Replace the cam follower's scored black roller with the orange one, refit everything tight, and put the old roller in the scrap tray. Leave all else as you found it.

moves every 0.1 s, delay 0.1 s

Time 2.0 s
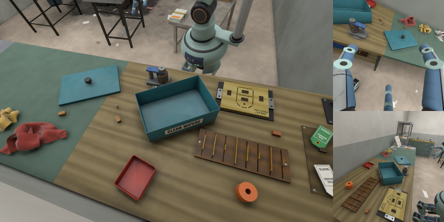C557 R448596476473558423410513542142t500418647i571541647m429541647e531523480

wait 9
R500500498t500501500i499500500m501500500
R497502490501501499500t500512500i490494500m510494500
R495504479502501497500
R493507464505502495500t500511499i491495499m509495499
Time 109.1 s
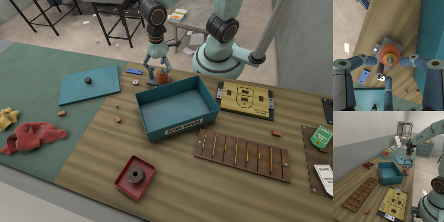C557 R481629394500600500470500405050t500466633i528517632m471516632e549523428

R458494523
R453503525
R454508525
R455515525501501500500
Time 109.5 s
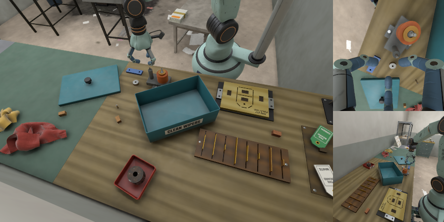C557 R463629403501600499470500405048t500468633i528516632m472516632e541526425

R458522522
R466532518
R475538513
R486534507
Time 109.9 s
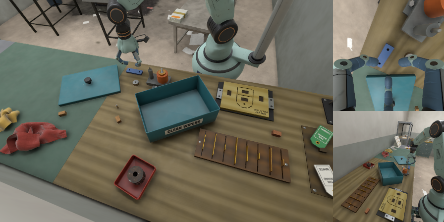C557 R446642413502600500469501405048t500468633i528516632m472516632e519534423

R495525502
R499513500
hold
R501500500
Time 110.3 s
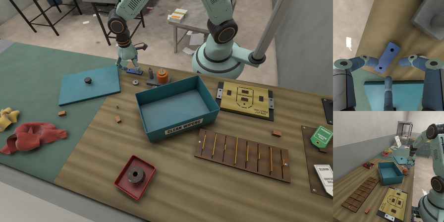C557 R444649413501600500469501405048t500468633i528516632m472516632e515536423

hold
hold
hold
R500506500
R500513501
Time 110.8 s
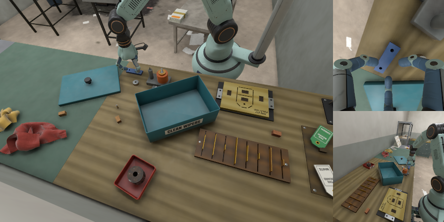C557 R444649413501600500469500405048t500468633i528516632m472516632e515536423

R499516501
R500516500
R500514500
R500509500
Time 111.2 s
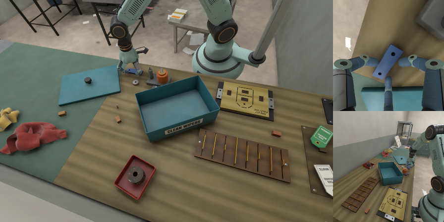C557 R444656413501600500469501405048t500468633i528516632m472516632e512539422

R500505500
Rt500499501
hold
Rm501500501
Rt500504500i496498501m505497501
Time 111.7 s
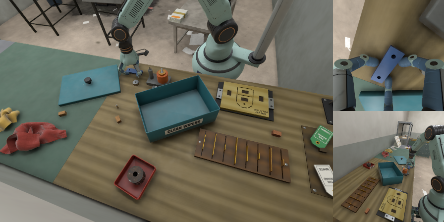C557 R444657413501600500469501405048t500468633i528516632m472516632e512539422

Rt500505500
Ri496498500
Rt500497500i496498500m500500501
Ri496497500m499500500
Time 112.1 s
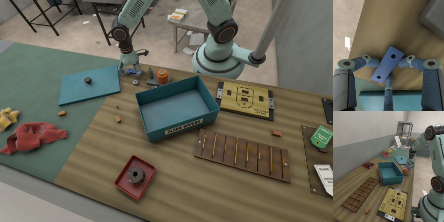C557 R444657413500600500469500405041t500471633i524514632m476514633e512539422

Ri496497500
Rt500500501i500499500m501499500
Rt500503499i497498498m505497498
Rt500505499i495497497m508496497
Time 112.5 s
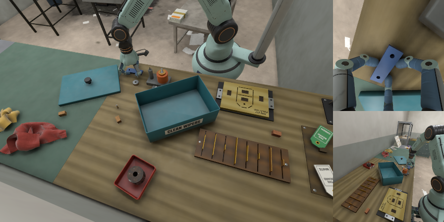C557 R444657413500600500469500405040t500469632i521513632m476513632e512539422

Rt500506498i493496496m508496496
R500500500t500506498i494496497m506496498
R500496500t500506498m503496499
R500490500t500507497i497495498
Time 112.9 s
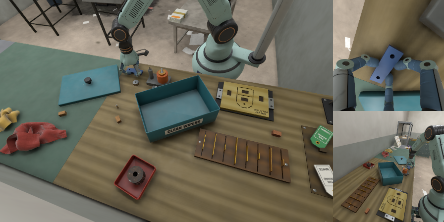C557 R444657413501600501469501405032t500470632i517512630m482512630e511539422

R501479500t500507497i498495499
R504468498m502495498
R510459493
R518456488i499494498
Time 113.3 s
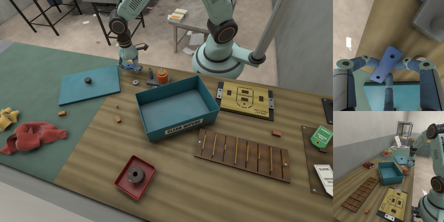C557 R447644412501600500469500405032t500470632i516512631m482512631e520534423

R527462483
R534469478
R539476474500499500500
R541482473i499494498m500495499
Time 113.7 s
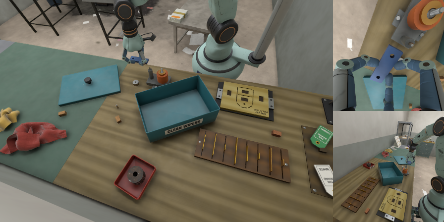C557 R458631405500600500469500405032t500470632i517512631m482512631e532528424

R541487473
R538492475
R525502483
R511510492
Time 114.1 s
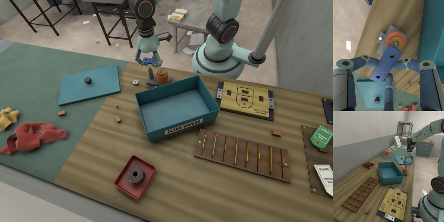C557 R476627393500600501470500405032t500470632i517512631m482512631e547524427

R503509497
Ri500493498
hold
hold
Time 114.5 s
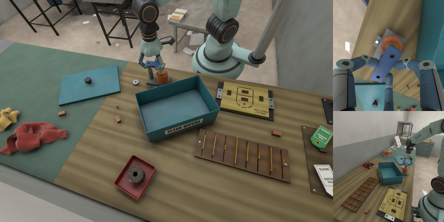C557 R477629393500600500470500405032t500470632i517511631m482512631e546524426

R500503499499500500500m499494499
R500505498498501500500
R500505499
R500504500
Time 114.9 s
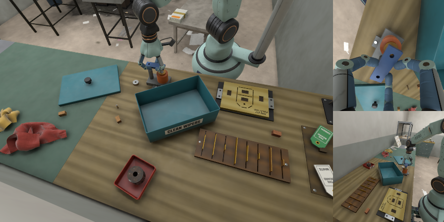C557 R477631392500600499469499405032t500469632i517511631m482511631e545524426

R500503500
R500503499
hold
hold
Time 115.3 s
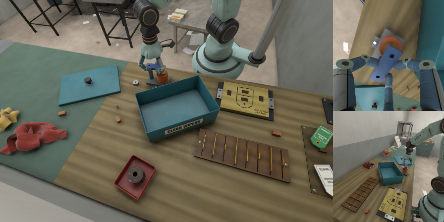C557 R477633392500600499469499405032t500469632i517511631m482511631e545525426

hold
R500502500500500501500
R500505500500499501500
R500506500
R500507500
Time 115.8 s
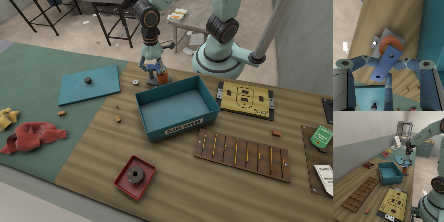C557 R477635392499600498470498405032t500469632i517511631m482511631e544525425

R500507500
R500506500
R500503500
R500501500
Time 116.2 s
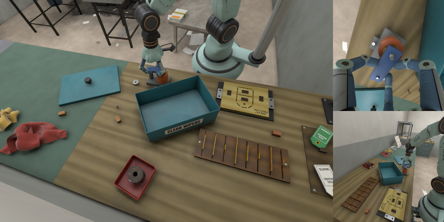C557 R477637392499600498470498405032t500469632i517511631m481511631e543525425

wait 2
R500501500t500504498i500497499m500497499
Rt500501500i499500500m501500500
Rt500498503i502501500m498501500
Rt500496506i504502500m496502500
Rt500495507i512506504m489506504
Rt500494505i513506504m489506504
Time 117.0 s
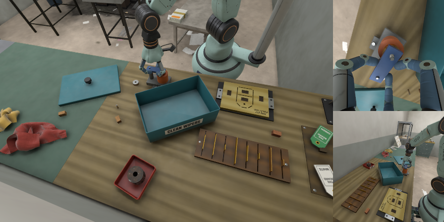C557 R477637392499600499470498405036t500467635i518512631m480512631e543525425

Rt500499501i509504504m492504504
Rt500503496m497501501
R500497500
R500491500t500502497
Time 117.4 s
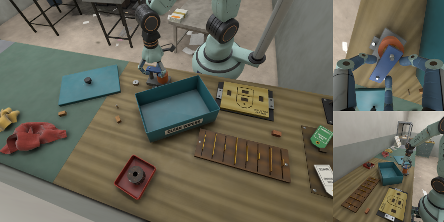C557 R477637392499600499470498405054t500464639i529517635m470517636e543525425

R500487500
R500486500
R500490500
hold
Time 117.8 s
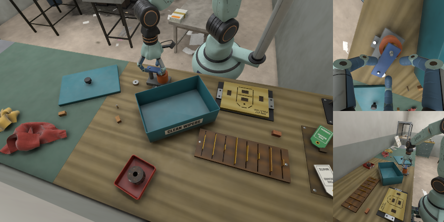C557 R477632392499600498470498405052t500466636i530517635m471517635e546524426

hold
hold
R493496500500502500500t500504497i496497497m504498497
R485493501500505500500
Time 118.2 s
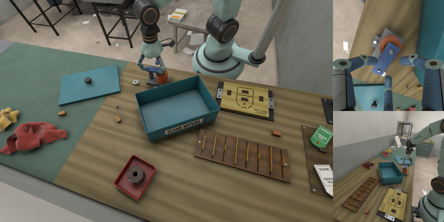C557 R476631392499600498469498405051t500467635i529517635m471517635e545525426

R475496502500510500500m504498498
R466500502500514500500t500502499i498499499
R463503502500516499500t500499502i497499499m502498499
R465507502501517499500t500501500i494497497m505497497
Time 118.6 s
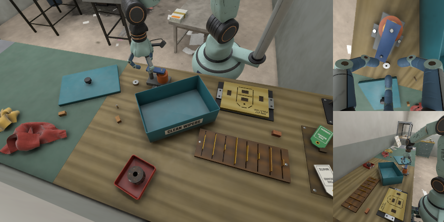C557 R463630393500600499451499413043t500470633i525514632m475514633e535528422

R469514502501517500500t500498500i499499499m501499499
R474521501501517500500t500502498i497498499m503498499
R481529501500516500500t500501500i503502502m497502502
R487534501500515501500t500502500
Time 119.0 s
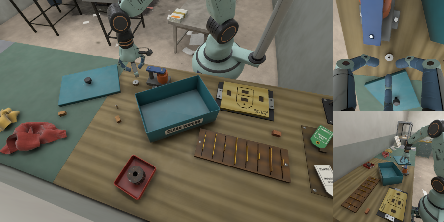C557 R451639393501600500431501428038t500470632i522513631m477513631e523534418

R493529500500511501500
R498520500500506500500
R500511500500503500500
hold
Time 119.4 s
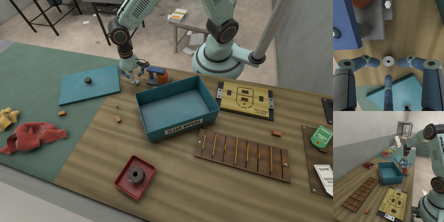C557 R449649393501600500423501436042t500471633i525515633m475514633e518537417

hold
hold
hold
R500506500
R500512500
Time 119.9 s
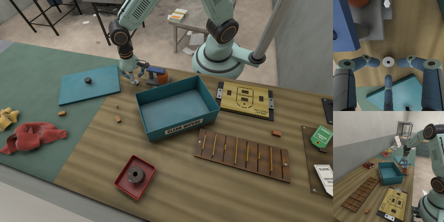C557 R449649393501600500423501437042t500471633i525515633m475515633e518537416

R500515500
R500515500
R500512500
R500508500
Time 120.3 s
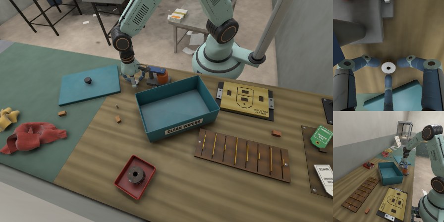C557 R449656393501600500423501437042t500471633i525515633m475515633e514539415

R500505500
hold
hold
Rt500506500i496497500m504498500
hold
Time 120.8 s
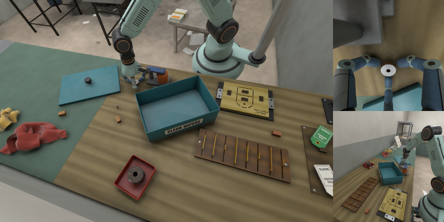C557 R449657393501600500423501437040t500472633i524514633m475514633e514540415

Ri496497500m504498500
Rt500503500i496498500m504498500
Rt500503500i496498500m504498500
Ri496498500m504498500
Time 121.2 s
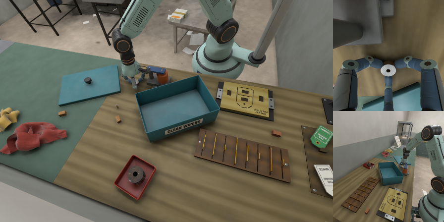C557 R449657393501600500423501437029t500478633i519511633m480512633e514540415

Rt500498500i496498500m504497500
Rt500500499i498499499m501499499
Rt500503498i495497497m504497497
Rt500507496i492496495m507496495
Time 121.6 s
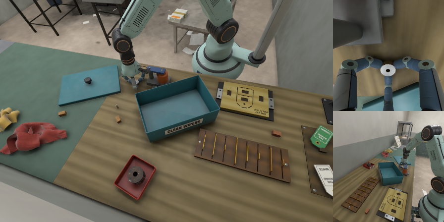C557 R449657393501600500423501437027t500477633i518510633m481510633e514540415

R500499500t500507496i491495494m509496494
R500495500t500506497m509496495
R500489500500499500500i492495495
R501481501500495500500m508496496
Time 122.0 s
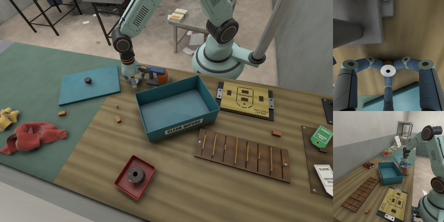C557 R449656393501600500423501436025t500479632i517510632m482510632e514539415

R502474500500490500500
R504473500500486500500
R506475500500483500500
R508478500500482500500
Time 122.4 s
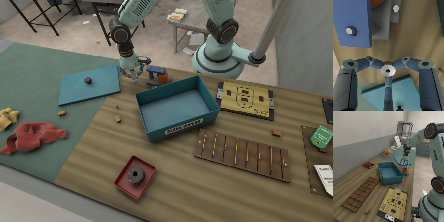C557 R451644393501600500437500422025t500479632i517510632m482510632e521535418

R509481499501482500500
R510484499501482500500
R511486499500482499500
R511486500500482499500
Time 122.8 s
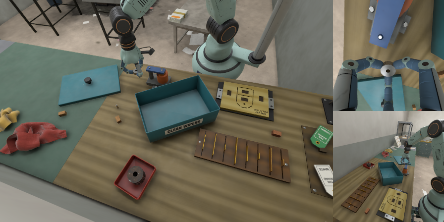C557 R455636393501600500461501408025t500479632i517510632m482510632e527531419

R513487500500482500500
R514489499500482500500
R514490499500482500500
R514491500500481499500
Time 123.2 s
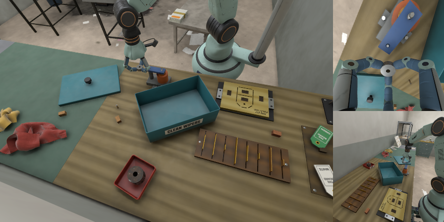C557 R461631393500600500488500401025t500479632i517510632m482510632e534528421

R515491500500481499500
R516491499500482500500
R516492499500482500500
R516492499500482499500
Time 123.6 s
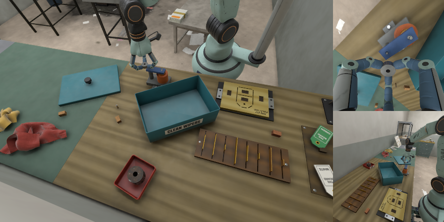C557 R468628393500600500517500401025t500479632i517510632m482510632e540526424

R517493499500482499500
R518493499500482500500
R520492499500482500500
R522492499500482499500
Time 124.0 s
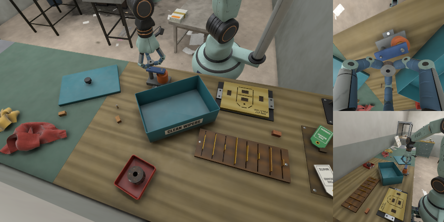C557 R476624392500600500544500410025t500479632i517510632m482510632e547524427

R523494499500483499500
R520500499500487500500
R515505500500491500500
R507504500500495499500
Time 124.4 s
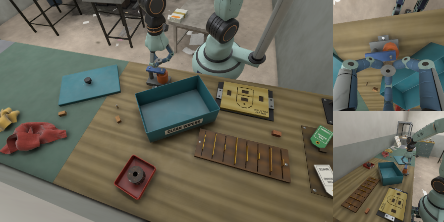C557 R484624392500600501560500420025t500479632i517510632m482510632e553523430

Rm507495495
R500500500
hold
R500501500
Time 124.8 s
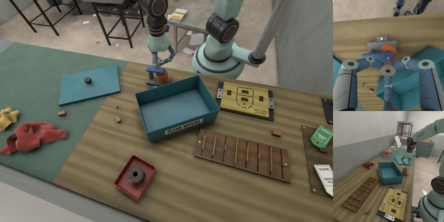C557 R485624392501600501562500422025t500479632i517510632m482510631e553523430

R500506499501500501500
R500511499
R500514499
R500515500
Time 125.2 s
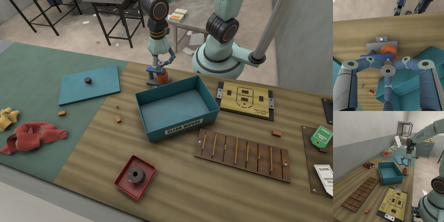C557 R485629392500600501562501422025t500479632i517510632m482510631e551523429

R501511500
R500506500
R500504500
R500504500i493494495m507496496
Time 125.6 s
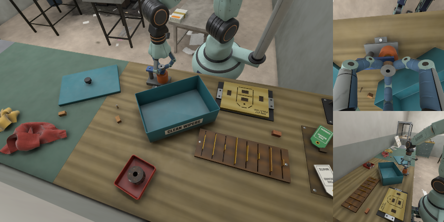C557 R485632392500600501562501422025t500479632i517510632m482510631e550523428

hold
hold
hold
R500501500
R500502500501500501500
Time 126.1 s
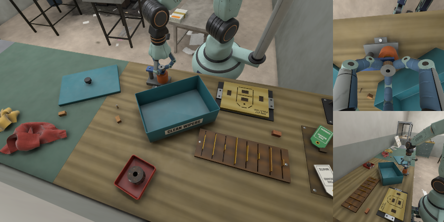C557 R485633392500600501562501422025t500479632i518509632m482510631e549523428

R500503500
R500502499500504500500
R499502499500522500500
R499502500500541501500
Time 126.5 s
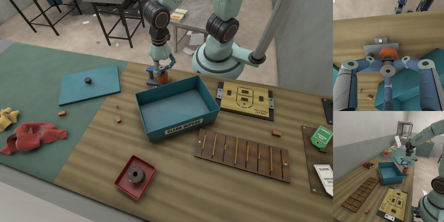C557 R485634392500600502561502421025t500478632i518508632m483510631e549523428

R500502500500549501500
R500502499499551501500
R500501499499551501500i492497496m506495497
R500501500500552501500
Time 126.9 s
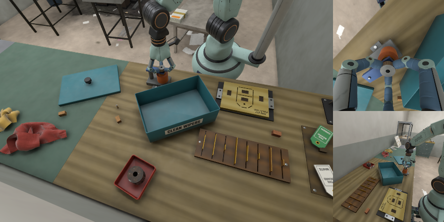C557 R485634392500600502488502401025t500478632i518508631m483509631e549524428

R500502500500551501500
R499502499500552501500
R499501500499552502500
R500501500499551502500
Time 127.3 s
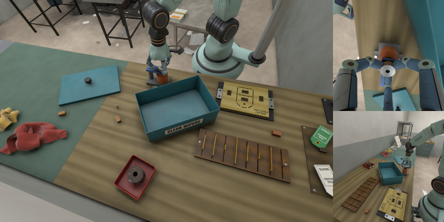C557 R485634392500600503422502437025t500478632i517509631m482509631e549524428

R500502500500552501500
R500502499500551501500
R500502499499551501500
R500501500499551501500
